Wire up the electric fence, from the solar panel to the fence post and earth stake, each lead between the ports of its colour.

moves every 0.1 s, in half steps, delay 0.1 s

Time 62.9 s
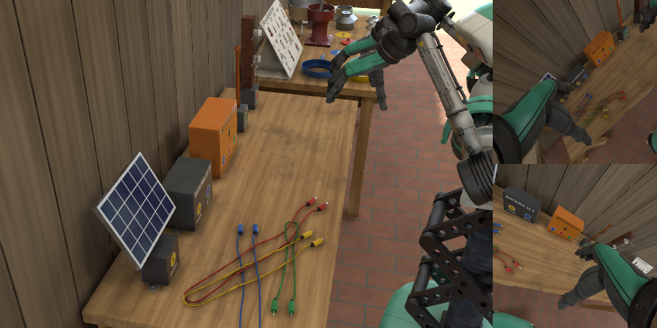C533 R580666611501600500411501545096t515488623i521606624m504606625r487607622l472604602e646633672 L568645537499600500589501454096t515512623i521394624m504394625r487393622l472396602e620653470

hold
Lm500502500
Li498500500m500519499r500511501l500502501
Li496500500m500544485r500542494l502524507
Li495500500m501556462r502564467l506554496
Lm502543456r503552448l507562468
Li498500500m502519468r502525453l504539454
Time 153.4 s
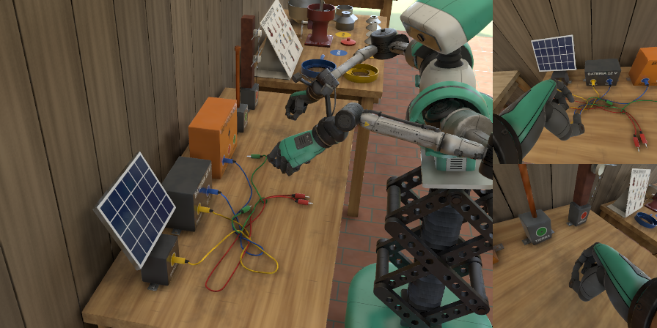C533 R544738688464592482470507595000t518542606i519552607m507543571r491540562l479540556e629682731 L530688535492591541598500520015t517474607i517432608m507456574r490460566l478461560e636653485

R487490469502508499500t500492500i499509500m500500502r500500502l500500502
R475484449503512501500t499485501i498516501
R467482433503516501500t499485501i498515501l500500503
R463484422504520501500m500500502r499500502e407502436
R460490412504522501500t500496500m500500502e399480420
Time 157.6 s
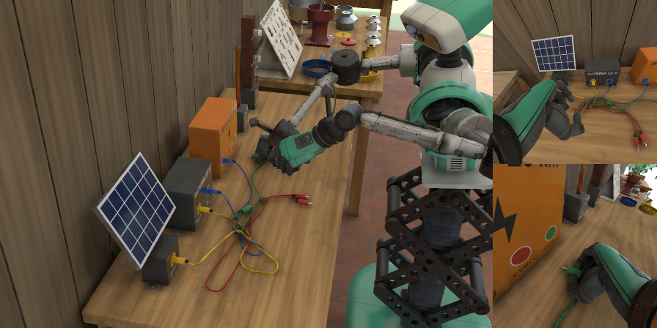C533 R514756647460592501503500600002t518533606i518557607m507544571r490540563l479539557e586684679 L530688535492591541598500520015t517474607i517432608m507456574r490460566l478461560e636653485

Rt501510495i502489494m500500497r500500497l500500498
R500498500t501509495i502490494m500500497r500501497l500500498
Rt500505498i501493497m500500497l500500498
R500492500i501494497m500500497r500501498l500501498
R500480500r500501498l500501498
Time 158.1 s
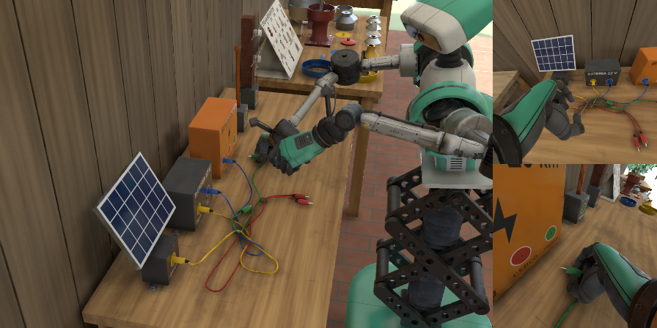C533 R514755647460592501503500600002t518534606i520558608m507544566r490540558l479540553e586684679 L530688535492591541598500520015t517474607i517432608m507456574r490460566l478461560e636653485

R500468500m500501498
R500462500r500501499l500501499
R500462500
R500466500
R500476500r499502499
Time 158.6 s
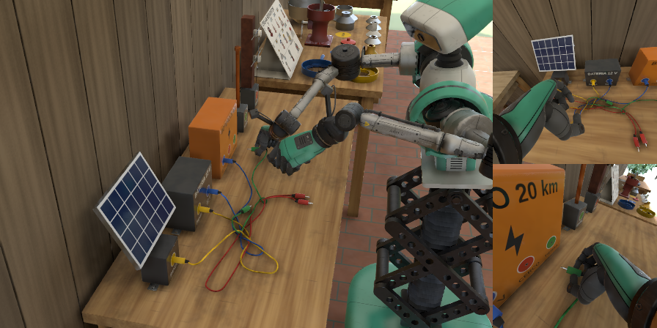C533 R514747647460592501503500600003t518533607i519558608m507545563r490542556l478541551e586679681 L530688535492591541598500520015t517474607i517432608m507456574r490460566l478461560e636653485

hold
hold
hold
hold
R509498501497514499500t501507496i502491495
R517498500494530500500t501508496
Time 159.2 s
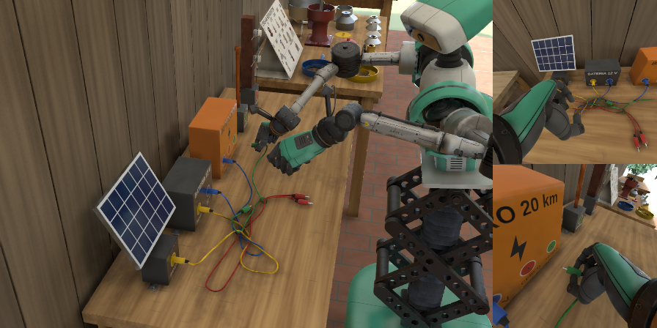C533 R514744647460592501503500600003t518533607i519558608m507545563r490543556l478542551e586678681 L530688535492591541598500520015t517474607i517432608m507456574r490460566l478461560e636653485

R523498500492544501500
R529498502492554503500
R533498503491562503500
R535498502489566504500e494492477
R535496502491566505500t501509495i500490494e494474479
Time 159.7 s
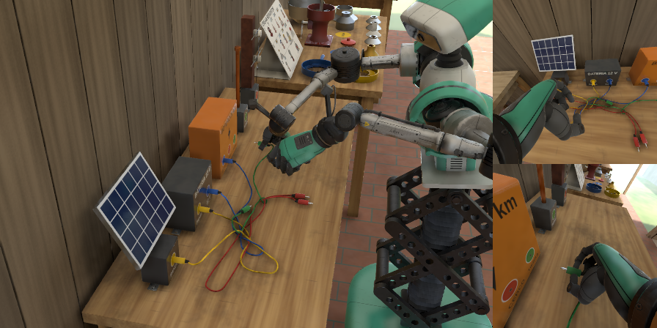C533 R521744648461591512544507590003t518533606i520558608m507545563r490543556l478542551e586681676 L530688535492591541598500520015t517474607i517432608m507456574r490460566l478461560e636653485

R533494503492566507500t502511494i501488493e494470483
R533494503493568509500t502512493i502487492e497478491
R534496505493568509500t502514492i502485491e497484497
R534496505495568508500t502515492i500484490e503492508
R534496505495566508500t502517491i504483489
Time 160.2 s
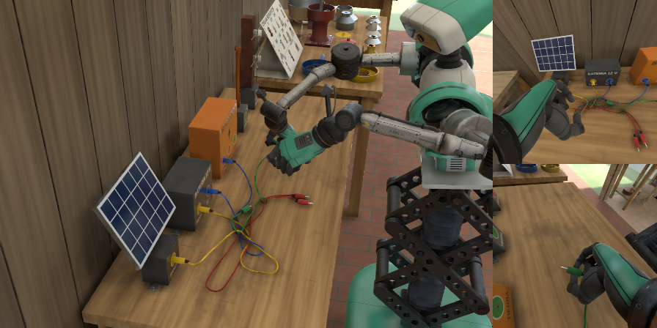C533 R530743650468590529587516546002t518534606i518557608m507545563r490543556l478542551e584675673 L530688535492591541598500520015t517474607i517432608m507456574r490460566l478461560e636653485

R531498504496560508500t502515492i504484490
R526500508498550507500t502513493i503487492m500501499
R523500517498536505500t501509496i502490495l500501499
R518500526499524504500t501507497i502491496
R514498527501514502500
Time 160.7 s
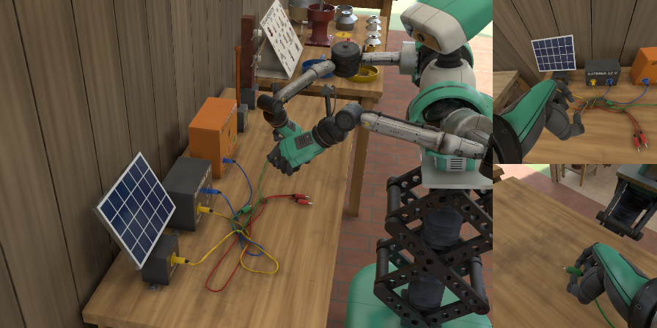C533 R539742652479589540597523499003t519534606i518557608m507545562r490543556l478542551e586676680 L530688535492591541598500520015t517474607i517432608m507456574r490460566l478461560e636653485

R511500526500506500500l501500500
R509500524
R507500525500502500500
R507500525500504500500
R508500527e508488523
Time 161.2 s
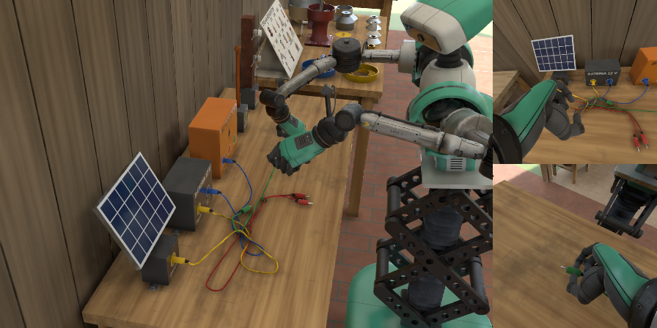C533 R542742659481589542597524492003t519533606i519558609m507546562r490543556l478542550e588676687 L530688535492591541598500520015t517474607i517432608m507456574r490460566l478461560e636653485

R508498527500502500500e507482521
R509498524e507484519
R509500524500502500500e507486519
R509500524499504498500e506488517
R508498527e509486518
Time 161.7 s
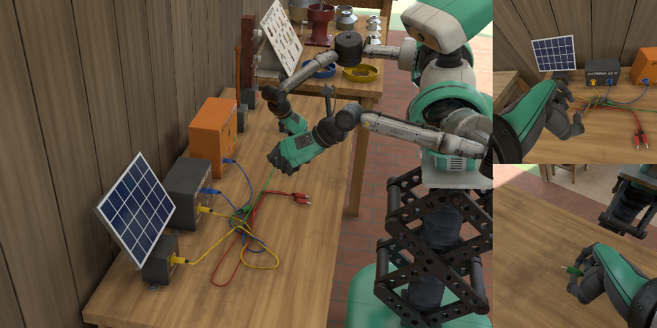C533 R544742666482589542596524490003t519533606i519558609m507546562r490543556l478542550e590673693 L530688535492591541598500520015t517474607i517432608m507456574r490460566l478461560e636653485

R508500527500502500500e509484518
R509500526500502500500
R509500526500504500500
R507500525
R506500523500502500500
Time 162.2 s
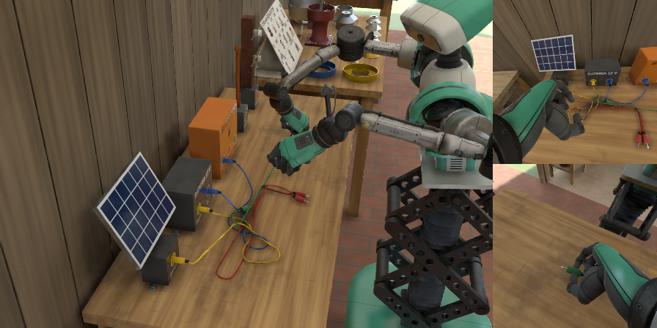C533 R546742673483589543596524487003t519533606i519558609m507546562r490543556l478542550e592670698 L530688535492591541598500520015t517474607i517432608m507456574r490460566l478461560e636653485

R505500515
hold
hold
hold
hold
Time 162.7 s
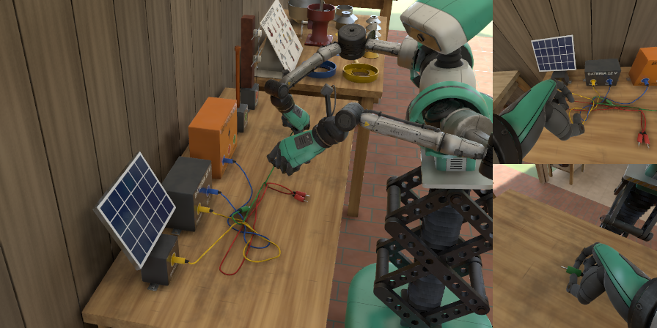C533 R547742676484589543596524486003t519533606i519558609m507546562r490543556l478542550e593669700 L530688535492591541598500520015t517474607i517432608m507456574r490460566l478461560e636653485

hold
hold
R504498511
R508498523
R508500527
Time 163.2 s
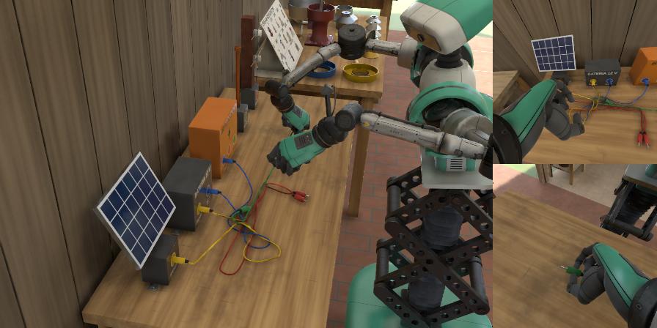C533 R547742677484589543596524486003t519533606i519558609m507546562r490543556l478542550e594669701 L530688535492591541598500520015t517474607i517432608m507456574r490460566l478461560e636653485

R508500527
R508500527
R509500526
R509500526
R508498527
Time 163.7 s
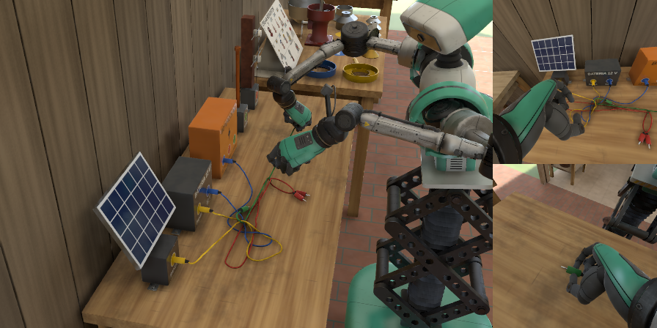C533 R550742684484589543596524486003t519533606i519558609m507546562r490543556l478542550e597669706 L530688535492591541598500520015t517474607i517432608m507456574r490460566l478461560e636653485

R508500527
R509500526
R509500526
R508500527
R508500527
